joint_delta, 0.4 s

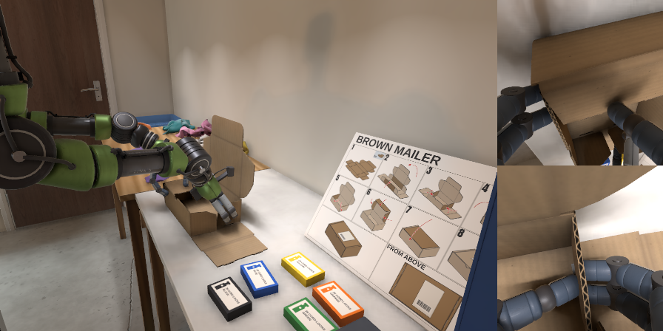R joints -17 -6 87 28 -47 90, 508 -98 806, 46 -18 -87, -16 -98 12, 0, tips 0 -7 127, 12 7 130, -12 6 131. L joints -4 -20 102 46 -34 147, 424 94 851, 18 -41 -89, 93 -23 29, 50, tips 0 33 144, 12 -37 147, -12 -30 145. Torso joints 737. Base. Camera 139 -773 1222, 51 80 -32, 84 -54 -1

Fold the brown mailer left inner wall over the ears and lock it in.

R501501499502499499500t500514490i500488493m500486490 L481508492462510525529t500518502i500491500m500486501 B500500500
